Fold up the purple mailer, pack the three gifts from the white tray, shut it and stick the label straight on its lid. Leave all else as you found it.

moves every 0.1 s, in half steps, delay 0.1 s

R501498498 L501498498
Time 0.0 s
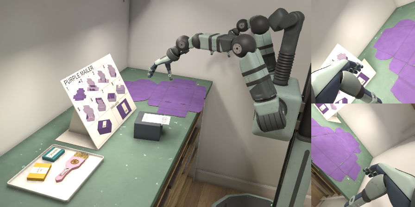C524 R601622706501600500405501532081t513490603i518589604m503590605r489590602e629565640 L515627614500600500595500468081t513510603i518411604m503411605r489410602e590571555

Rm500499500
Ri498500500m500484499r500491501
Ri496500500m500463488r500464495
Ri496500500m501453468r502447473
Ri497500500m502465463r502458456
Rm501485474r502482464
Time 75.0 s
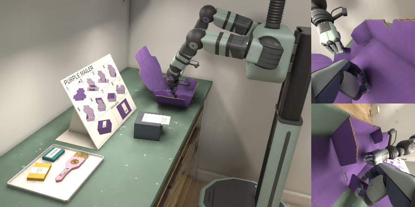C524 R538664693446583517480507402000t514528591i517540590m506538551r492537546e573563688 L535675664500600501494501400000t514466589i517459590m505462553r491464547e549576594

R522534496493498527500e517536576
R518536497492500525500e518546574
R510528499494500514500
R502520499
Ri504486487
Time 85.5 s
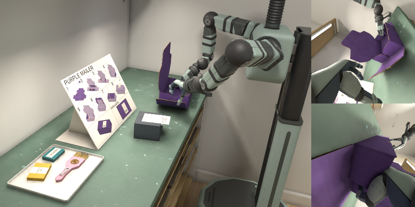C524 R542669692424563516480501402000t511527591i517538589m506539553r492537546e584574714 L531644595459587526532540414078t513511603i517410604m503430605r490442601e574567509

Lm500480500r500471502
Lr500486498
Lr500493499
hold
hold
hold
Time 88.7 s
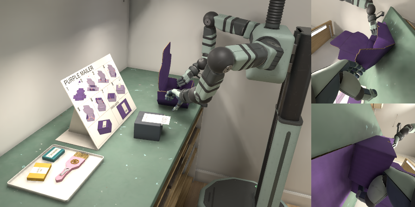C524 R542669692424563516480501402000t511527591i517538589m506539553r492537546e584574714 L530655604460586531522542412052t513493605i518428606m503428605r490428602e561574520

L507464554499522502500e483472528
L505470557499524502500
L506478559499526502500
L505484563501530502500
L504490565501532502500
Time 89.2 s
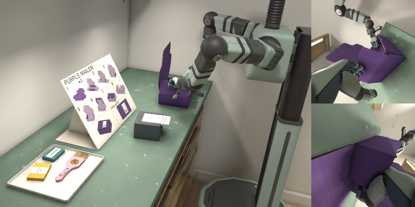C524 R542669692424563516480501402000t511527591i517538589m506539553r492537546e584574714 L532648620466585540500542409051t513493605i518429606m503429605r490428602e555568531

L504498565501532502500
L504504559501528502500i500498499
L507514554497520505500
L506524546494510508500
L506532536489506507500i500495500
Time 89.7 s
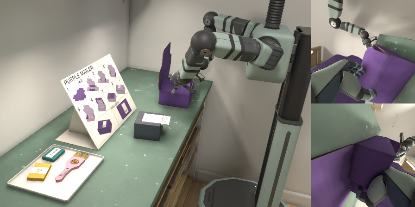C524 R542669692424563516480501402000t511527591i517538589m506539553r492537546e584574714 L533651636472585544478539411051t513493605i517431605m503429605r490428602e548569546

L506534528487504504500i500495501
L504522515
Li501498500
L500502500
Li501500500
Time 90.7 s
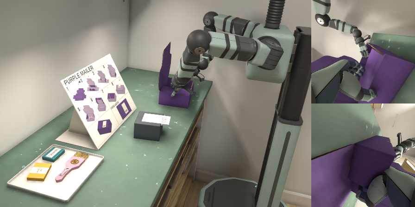C524 R542669692424563516480501402000t511527591i517538589m506539553r492537546e584574714 L534658639472589536477530407051t512494604i517428605m503433605r490433602e546570554

L501542502481502493500t501500500i500506500m500502500
L498540501478504489500t501493500i500503500r500502500
L498536501480504487500t501492500m500502500r500503500e496506530
L498528501485502490500t500492500i500503501m500503500r500504500e496512524
R502514501502498508500 L501522502488502493500t500493500i500505500m500504500r500504500
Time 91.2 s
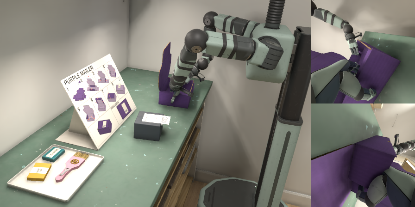C524 R542669692424563516480501402000t511527591i517538589m506539553r492537546e584574714 L534666639481596522477518404045t512490604i517432605m503435605r490436602e545571562

L501518502491502496500t501492500i500506500m500505500r500503500
L501514504t501491499i500506499m500505499r500503500
L501508504498500501500t502488498i500505499m500504499r500503500
Lt502486498i500505499m500504499r500503500
Lt502486498m500503500
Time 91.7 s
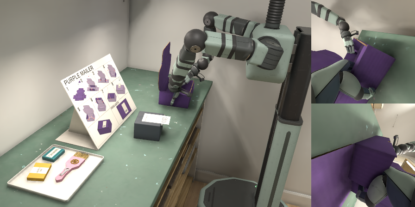C524 R542669692424562516480501402000t511527591i517538589m505539553r492537546e584574714 L534669638482597518477513404034t512487604i517439604m503440604r490442602e545571564

Lt502489499i500502500m500502500
Lt502492499i501500500m500500501
Lt502495500i501498500
Lt502493500i500500501
L503502503t502481497i500507499m500504499
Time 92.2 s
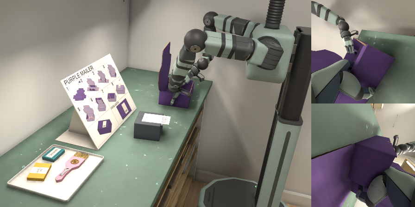C524 R542669692424562516480501402000t511527591i517538589m505539553r492537546e584574714 L534669638482597518477513404036t512488604i518439605m503440605r490442602e545571564

L502504499t502479496m500504498
L499504498t503476495i500510498m500507498r500502500
L501502502t503478495i500509498m500507499r500504500
L501500504t503479495i499509498m500507499r500504500
L503500503t503479494i499508498m500506499r500504500
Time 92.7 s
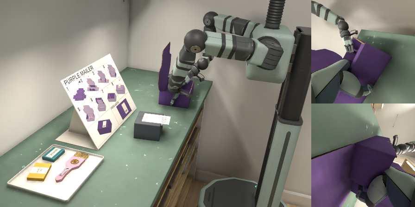C524 R542669692424562516480501402000t511527591i517538589m505539553r492537546e584574714 L533670636482597517477513404017t512478603i518448604m503448604r490446602e545571563

L503500503t504478493i500508498m501505499r500504500
L502500506t504478492i500507498m501505499r500504500
L502498506t504478492i500507498m500505499r500504500
R503516503 L504498505t504477492i500507498m500505499r500504500
Lt504478491i500507497m500505498
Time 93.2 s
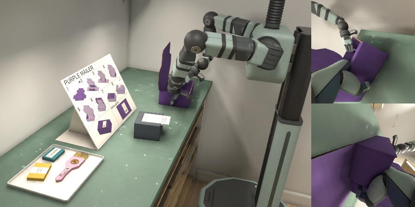C524 R542669692424562516480501402000t511527591i517538589m505539553r492537546e584574714 L533670635482597517477513404005t512470603i518454603m504453604r490452603e545571562

Lt504476490i499510497m500507498r500503500
L505498509t504475489i499511496m500508497
L505498509504500499500t505474488r501506497
L502498508t505473487i500511495r501506497
Lt505471485
Li499511494
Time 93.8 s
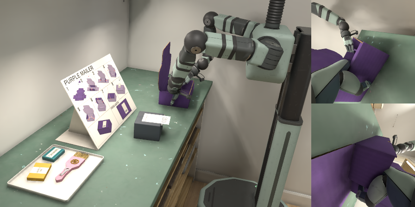C524 R542669692424562516480501402000t511527591i517538589m505539553r492537546e584574714 L533670635483597518477514404004t512471603i518455603m503454604r490454602e545572562

Lt505470484i498512494m501508496
Lt506469483
hold
Rt506522486i503487490 L504498507502500501500t505471485i500511495
Rt506520488i503489492 L504496507503498512500t505476489i501509496m501506497r500504498
Rt506518490i502491493 L506496507504496522500t504479491i501507497m501505497
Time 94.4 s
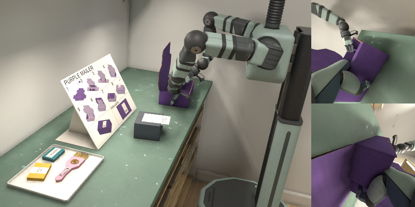C524 R542669692424562516480501402000t511527591i517538589m505539553r492537546e584574714 L533670635481596519477514404004t512471603i516454603m503454604r490454602e545571561

Rt506516491i502492494 L508498506506496528500t504481493i500505498m500505498r500504498
Rt505515492i501493495 L508498506509496531500t503483494i500504499m500504498
Ri501493496 L507498504511496532500t503484494i500503499
Rt505514493i501494496 L507500504509496531500i500502499m500503498r501503499
R502514501501500502500i501494497 L507506502507498525500t501484494m500502499
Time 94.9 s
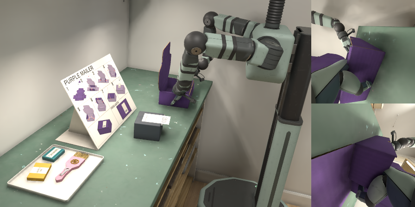C524 R542669692424562516480501402000t511527591i517538589m505539553r492537546e584574714 L533669635456587523477513404006t514473604i518455603m503454604r489454602e545574560

R503514503500500500500t505513494i501495497 L509510502505498519500i500501499
R501512502498498501500 L509516502504500513500t497484494i499500500r500502499
R501512502498498499500 L509522502t499484494i500502499
R501510502499500496500 L508526500
R499508502499500496500 L508528500
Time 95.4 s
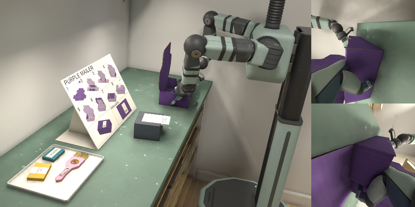C524 R542669692426566516480501402000t511527591i517538589m506539553r492537546e583573713 L533669635450583524478514403007t516474604i517456603m503455604r490454602e544576560

R499508502498500494500 L508530500
R499506502498500494500
Lt499483495
R498506501498498499500
hold
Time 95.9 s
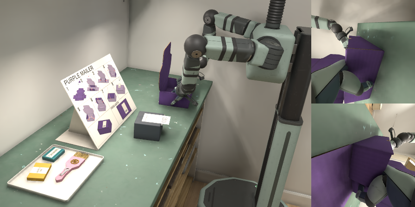C524 R542669692428568515480502402000t511527591i517539589m506539553r492537546e583571712 L533669635450583524479514403007t515475604i518456603m503455604r490454602e544576560

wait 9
R496504501
hold
R496502501 L506530498
R494502502
R494502502 L506532498
hold
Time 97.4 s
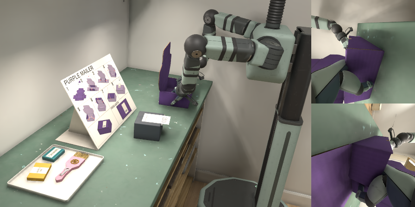C524 R542669692428568515480501402000t511527591i517539589m506539553r492537546e583571712 L533669635450583524478514403007t515475605i518456603m503455604r490454602e544576560

hold
hold
R496500501t502506498i500497499 L506526500493504512500t501474489i499506498m500504498r500503499e497522505
Rt499500500i500499500 L505518503485504514500t503465481i499511494m501507496r500505498
R496498499t500499500i500501500 L504510505483504515500t503465481i499512494
L502504506485502514500t503464480i500514493m501509496r501505498
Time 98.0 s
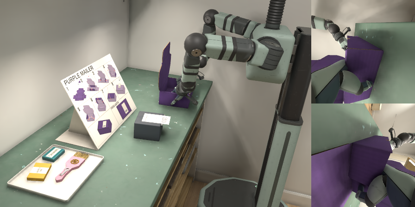C524 R541669692429568515480501402000t511526591i517538589m506539553r492537546e583571712 L533669635449584516477504403004t515472604i515456602m504455603r489455602e545572563

R500498500t501499499i500502500 L502502506
R502496499t500499500 L501500504501500510500
Rt500495499i499505501m500500501
R503490497t501492500i498512502m500501503r500499504
R514456498t502489500i497516502m500498507r500499505
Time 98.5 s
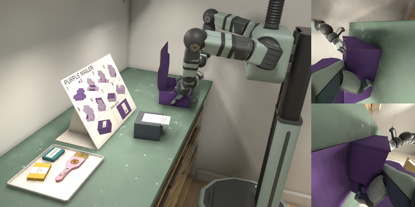C524 R541667692429568515481501402009t511520590i516545590m505539554r492536547e583569712 L533669636446583513476500403003t516472604i517456603m505456604r490456602e545571565

R524424496497504497500t501491500i497516501m500498506
R516432481489512491500t499492500i498513500m500499505r500499504
R504456468483518482500t500492504i499512500m500500503r500499504 L501502498501500504500
R495470460480520479500t501494504
R490474455479522477500t501497502r500499502 L501504496
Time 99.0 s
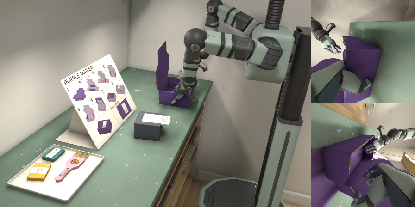C524 R544653687439578515469493405032t512507594i513567591m505537562r492534554e585552706 L533669636445583513476499403003t516471604i517456603m505456604r490456602e545570565

R489474453479522477500t500500498 L499502480501498504500
R493472452480522479500t500502497 L497502459501496504500
R494472454480522479500t500503497 L496502449501496504500
R491474453477522477500 L496502447503496503500t500467481i499517491m499509495r500501500
R491474453477522477500t500502499 L494502448503496503500t498468481m499507496r500501500
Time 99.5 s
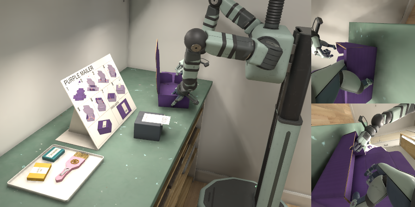C524 R542646674460591508447484417031t513509591i513568591m505537562r492534555e586541694 L532669626445583511479499402002t519470604i517454603m504457604r490459600e545570557

R493476458482522480500 L494500450501496504500
R496486476488514487500 L494502450501496502500r500503499
R500496492 L495502452501496502500
L495502452499496502500
L494502450501496502500e512506453
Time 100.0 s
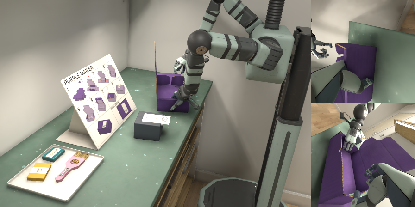C524 R541643668470595503437483424030t513510591i513568591m505537562r492534555e587537688 L530669613444582509483500402002t519470604i518454603m503457603r490460600e548569547

L494502448501496502500
R501498498 L496502447501496502500
L496500447501496504500t497467481i498518490
L494500450501496502500
L494500450501496502500
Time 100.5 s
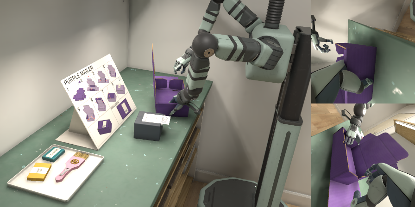C524 R541643668470595503437483424030t513510591i513568591m505537562r492534555e587537688 L529669600444582508486500401002t519470604i518454603m503457603r490460600e552568536

L494500454501496502500
L496502472
L499502490t496468481
hold
hold
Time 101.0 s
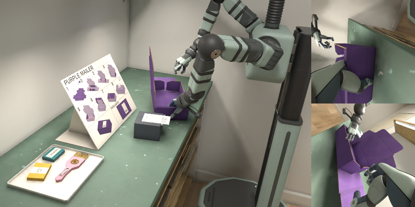C524 R541643668470595503437483424030t513510591i513568591m505537562r492534555e587537688 L528669593444583507488500401002t518470604i518454603m503457603r490460600e554568532

hold
hold
L499502498499500504500t495468481i499519490
hold
R504498499
L499502498501500502500
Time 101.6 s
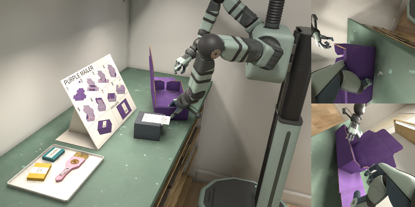C524 R541643668470595503437483424030t513510591i513568591m505537562r492534555e587537688 L528669593444582506488500401002t518470604i517454603m503457603r490460600e554568532

hold
hold
L498502501495504504500
L498502499488510503500t494468482
L496502499486512502500
L496502499486512502500
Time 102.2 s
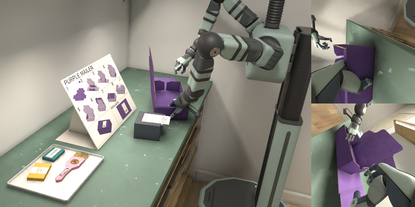C524 R541643668470595503437483424030t513510591i513568591m505537562r492534555e587537688 L527669593445583504483493402002t518470604i516454603m503458603r490461600e553565535

L496502499487512504500
L498502499486514502500
L495502497484514502500
L495502497487512504500
L498502499
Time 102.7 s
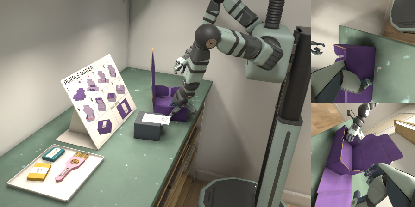C524 R541643668470595503437483424030t513510591i513568591m505537562r492534555e587537688 L526669593445583500473481406002t517470604i516454603m503457603r490461600e551560542

L499502498497502503500
hold
hold
R513502501496512495500 Lt498476489i500515493m501505498
R526504503490526488500 Lt497491497i500505498m500502499
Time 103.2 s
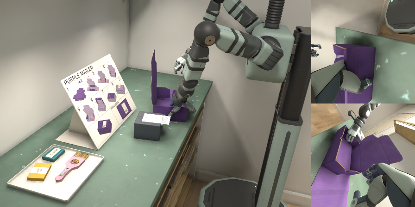C524 R541643668470595504436483425030t513510591i513568591m505537562r492534555e587537688 L526669593445583498471479407002t517470604i517454603m503457603r490461600e551559543

R532506504490530486500 Lt499500500i499500500m499500500r500499500
R533508506489530484500 Lt499500500i499499500m500499500
R531506506489530484500 Lt499500499i500499500m500499500r500498500
R529506507490530486500 L502500499t499500499i500499500m500498500r500498500
R531506506490530486500 Lt499502499i500497500m500496500r500496500
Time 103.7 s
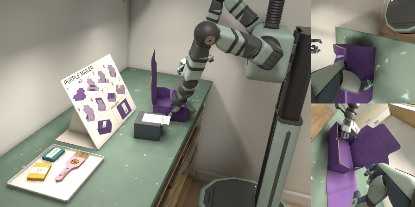C524 R550645670485599501416487448030t513510591i513568591m505537562r492534555e588534687 L526669593444583498471479407006t518473604i516452604m503456604r490459600e551559543

R530506504490528486500 Lt497505500i500492501m500490501r500491501
R519504503493518491500 Lt496506500i501490501m500491501r500489501
Lt496503501i501490501r500490501
Li502493501m500497501r500493501
L500498500i502496500
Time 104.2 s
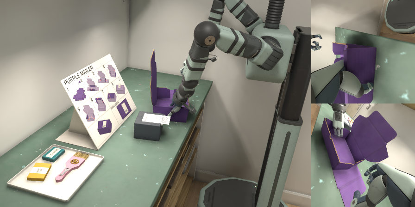C524 R555646671492600497407491463030t513510591i513568591m505537562r492534555e589533685 L526669593444583498471479407023t514478604i517440605m503445605r490446601e551559543

R501498498501498502500 L500498500502500499500t499493499i501501500m500501500r500501501
R492500492506486507500 L502500501507492496500t500486497i500507499m500503499
R484502486512476513500 L504500501512484492500t501480494i499512498m500506498
R479502483515470517500 L502498501516482489500t502487496i499508499m500504499
R479500483515470517500 L502498499516482489500t502493498i500504499r500502500
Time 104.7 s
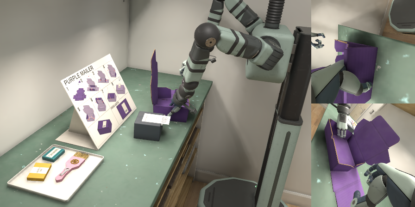C524 R551647668484599502415487448030t513510591i513568591m505537562r492534555e587535685 L526669593449586500479488403009t512468603i517446604m503448604r490447602e552561539

R479502483515470517500 L504498499516482489500t502499500i500500501r500503500
R479502483515470517500 L504498501516484489500t501502501i500498501m500501500
R479502483515470517500 L502498499513490488500t501502501r500501500e505516482
R479502483515470517500 L499500498510496485500m500502500
R479502483515470517500 L498500499510500483500
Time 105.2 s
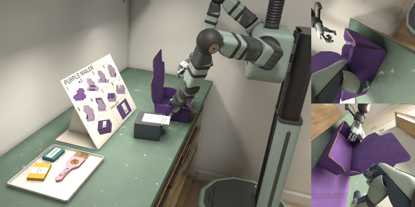C524 R544647663467594509436485425030t513510591i513568591m505537562r492534555e584539684 L527669593459591506490502401012t512471604i517445605m503448605r490448603e554565534

R479502485515470517500 L498500499512500482500m500501500
R479502485515470517500 L499502498510500485500t501500500
R479502483515470517500 L499502498509500487500
R479502483515470517500 L499500498506500490500i500499500
R479502485515470517500
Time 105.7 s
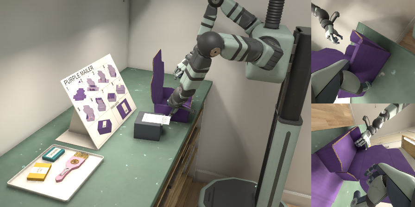C524 R537648659450586510463489408030t513510591i513568591m505537562r492534555e581543682 L527670593472595514491512401013t513472604i517445605m503448605r490447603e554567532

R479502485513470517500
R482506486513470517500 L502500501
R482508488515470517500
R484514488515472517500 Lt501500500
R482530486509482510500
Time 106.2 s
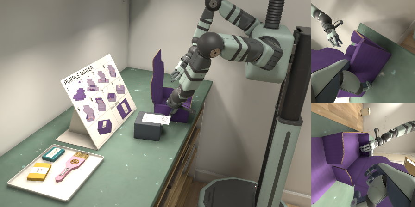C524 R530650654435576504492499400030t513510591i513568591m505537562r492534555e578548680 L527670593472595514491512401014t513473604i517444605m503448605r490447603e554567532

R479550485
R484562486501498502500
R489564489501500502500
R494552493
R499534498
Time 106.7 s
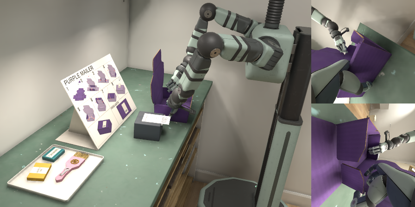C524 R526665651433574503495500400030t513510591i513568591m505537562r492534555e572563680 L527670593472595514491512401014t513473604i517444605m503448605r490447603e554567532

R502516501
Lt500499500
hold
hold
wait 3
R503498503
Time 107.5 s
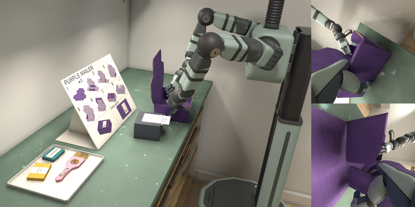C524 R526667651433574503495500400030t513510591i513568591m505537562r492534555e571565680 L527670593472595514491512401014t513473604i517444605m503448605r490447603e554567532

hold
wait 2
Rt501503500i500497500
Rt501505500i500495501
Ri500495500
Rt500504500i500495500
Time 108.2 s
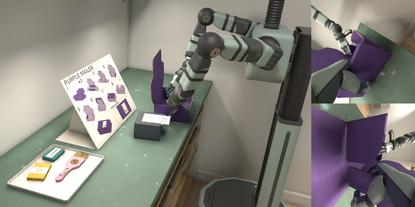C524 R526667651433574503495500400024t514514591i513564592m505537562r492534555e572565680 L527670593472595514491512401014t513473604i517444605m503448605r490447603e554567532

Ri501495500
Rt500502500i501495500
Ri500495500
Rt500502500i500495500
Rt501504500i501495500
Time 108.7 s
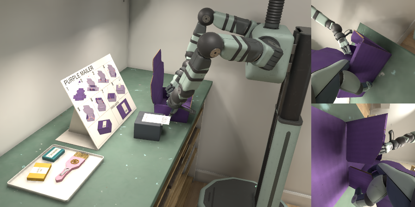C524 R526667651433574503495500400016t514518591i514556592m505537562r492534555e572565680 L527670593472595514491512401014t513473604i517444605m503448605r490447603e554567532

Rt501505500i501495500
Rt501504500i501495500
Rt500504500i500495500
Rt500504500i500495500
Rt500499499i501495500
